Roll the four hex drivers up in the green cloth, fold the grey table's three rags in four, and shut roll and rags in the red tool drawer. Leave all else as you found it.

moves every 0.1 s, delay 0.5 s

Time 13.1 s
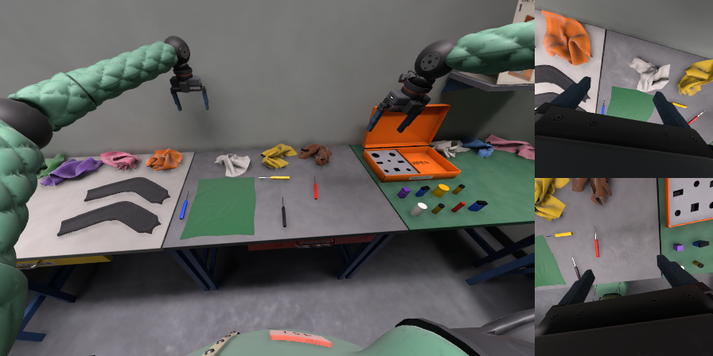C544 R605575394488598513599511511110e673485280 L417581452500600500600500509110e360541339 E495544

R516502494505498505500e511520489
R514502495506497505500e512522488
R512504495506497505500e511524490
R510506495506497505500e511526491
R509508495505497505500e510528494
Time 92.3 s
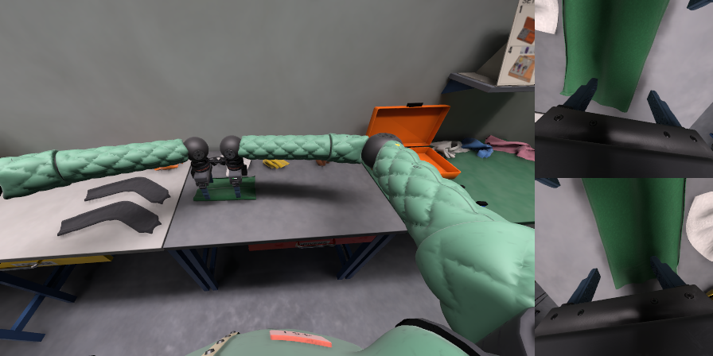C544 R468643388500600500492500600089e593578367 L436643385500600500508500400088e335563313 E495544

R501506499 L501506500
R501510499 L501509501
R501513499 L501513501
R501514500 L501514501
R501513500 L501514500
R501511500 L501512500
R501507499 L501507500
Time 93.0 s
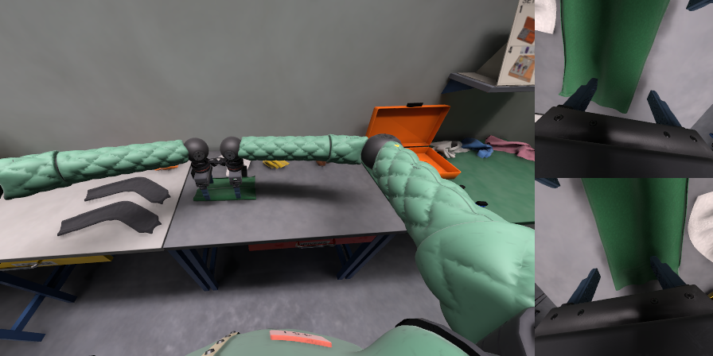C544 R468645388500600499492501600089e592580367 L436645385500600499508499400088e336565313 E495544

R501505499 L501504499
L501501499
hold
hold
hold
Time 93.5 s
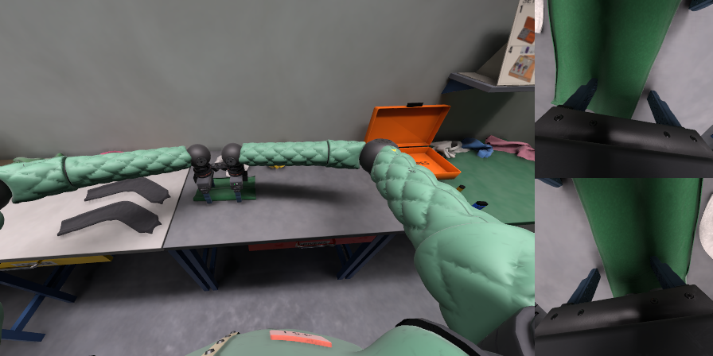C544 R469653388500600499492501600089e592583366 L436653386500600499508499400088e337568314 E495544

R501498499501500500495 L501498499500500500495
hold
hold
R501499499
R501499499500500500495 L501499499500500500495
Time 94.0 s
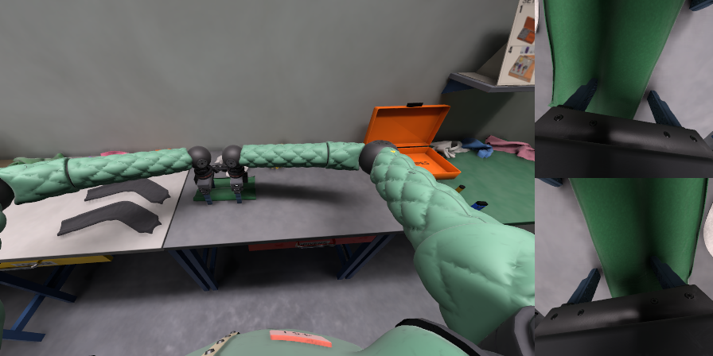C544 R469654388500600499492501600089e592584366 L436654386500600500508500400088e337568314 E495544

hold
R500499499500500501496 L501499499500500501496
hold
R501498499500500500495 L501498499501500500495
hold
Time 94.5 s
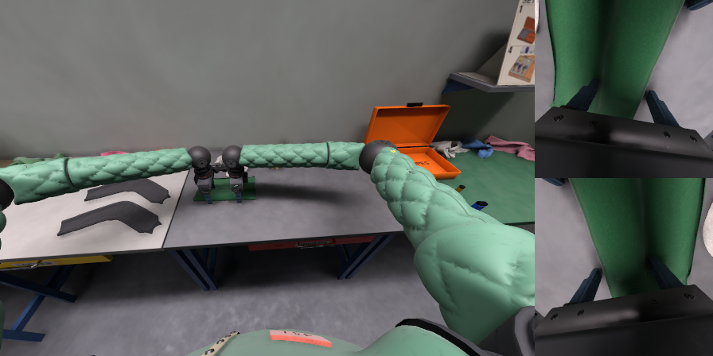C544 R469654388500600500492500600079e592583366 L436654386501600499508499400078e337568314 E495544

R501498499500500500496 L500498499500500500496
hold
hold
hold
R501499499500500500495 L501499499500500500495
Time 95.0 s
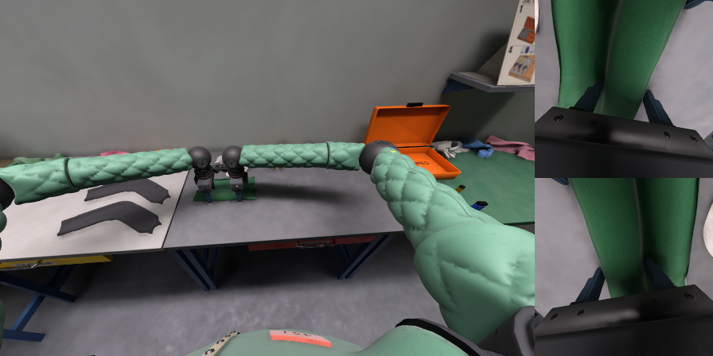C544 R468654388500600500492500600070e592583366 L436654386500600500508500400069e337568314 E495544

hold
R501499499500500500496 L501498499500500500496
hold
hold
R500498499
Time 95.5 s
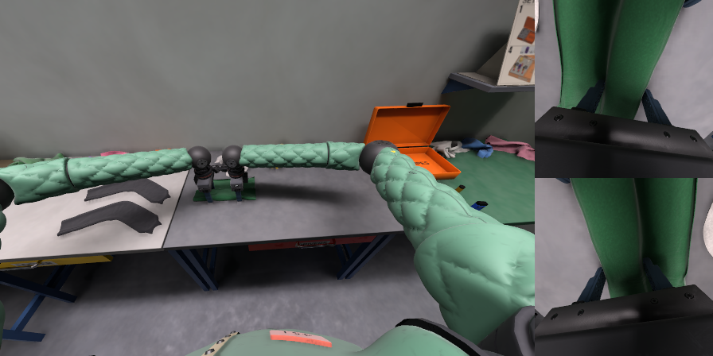C544 R469654388500600500492500600061e592584366 L436654386500600500508500400061e337568314 E495544

R500498499500500500495 L501499499500500500495
hold
hold
R501499499500500500494 L501499499500500500495
Le504499505
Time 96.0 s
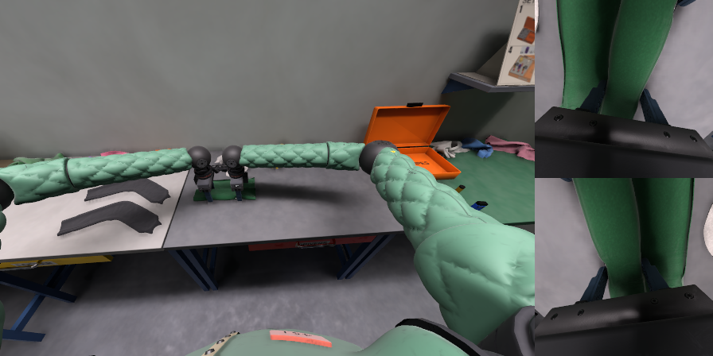C544 R469654388500600500492500600059e592584366 L436654386500600500508500400059e337568314 E495544

L501499500500499500497
hold
L501498499
hold
hold
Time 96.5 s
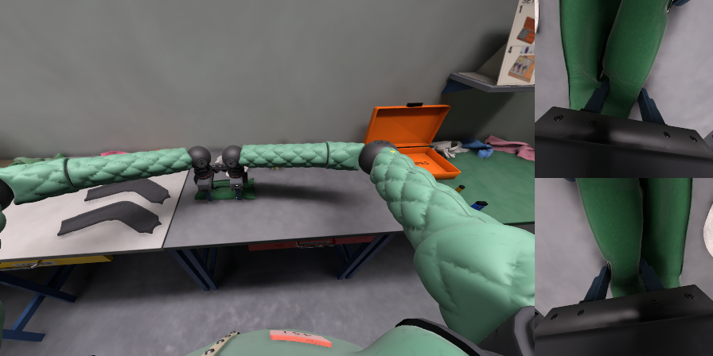C544 R468654388500600500492501600051e592584366 L436654386501600499508499400051e337568314 E495544

hold
hold
hold
hold
hold
hold
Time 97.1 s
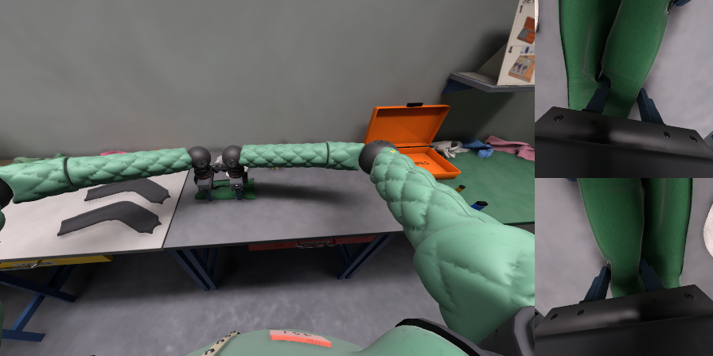C544 R468654388500600500492501600051e592584366 L436654386501600500508500400048e337567314 E495544

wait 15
R501498499500500500497 L501498499500500500497
hold
hold
R501499499500500500497 L501499499500500500497
hold
R501499499500500500497 L501499499500500500497
hold
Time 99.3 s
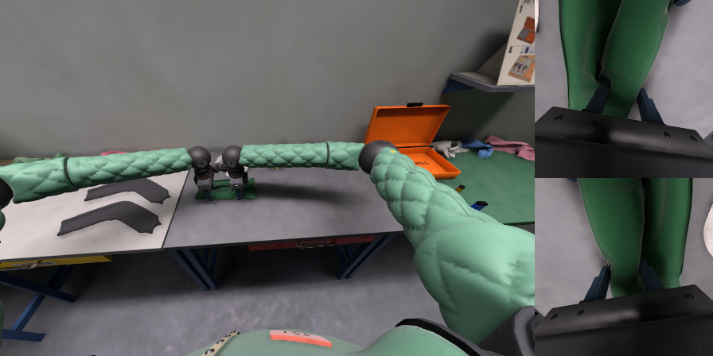C544 R469654388501600499492501600049e592584366 L436653386501600499508499400049e337567314 E495544

R501499499500500500497 L501499499500500500497
hold
R501499499500500500497 L500499499500500501497
hold
R501499499500500500497 L501498499500500500497
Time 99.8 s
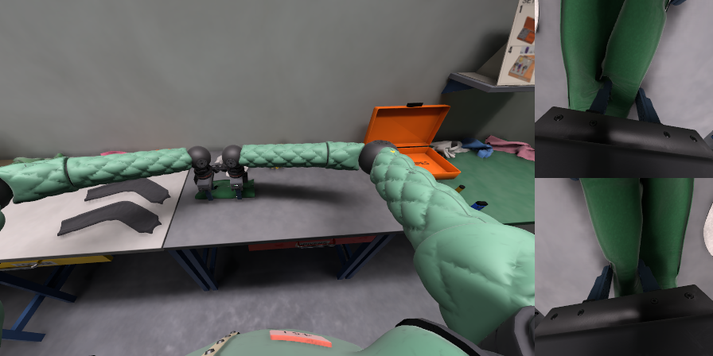C544 R469654388501600499492501600044e592584366 L436653386501600499508499400042e337567314 E495544

hold
R501498499500500500497 L501498499500500500497
hold
R500498499501500501497 L501499499500500500497
hold
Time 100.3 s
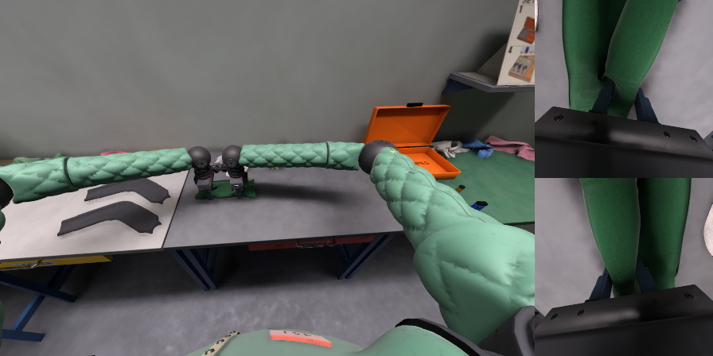C544 R469654388501600499492501600036e592584366 L436654386500600499508499400034e337567314 E495544

R501499499500500500497 L501499499500500500497
hold
R501499499500500500497 L501498500500500500497
hold
R501499499500500500497 L501499499500500501497
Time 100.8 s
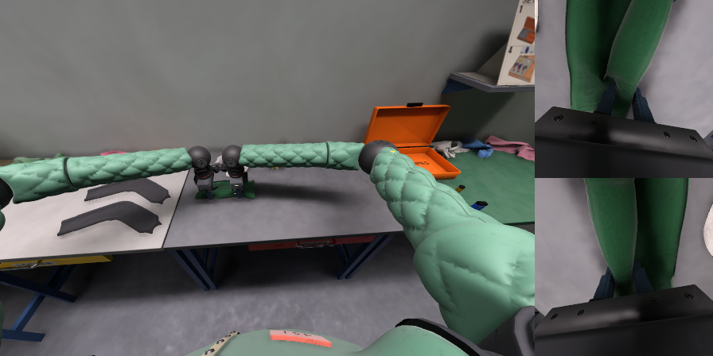C544 R468654388500600500492500600030e592584366 L436654386501600499508499400029e337567314 E495544

hold
R501499499500500500497
hold
R501498500500500500497 L501498499500500500497
hold
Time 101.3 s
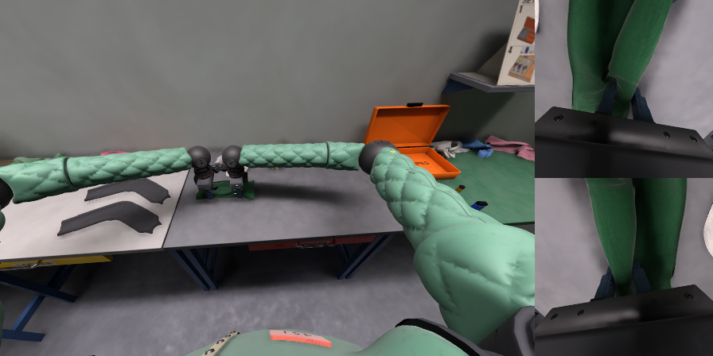C544 R469654388500600500492500600028e592584366 L436653386501600499508499400027e337567314 E495544

hold
R501499499
hold
L500499499501500500497
hold
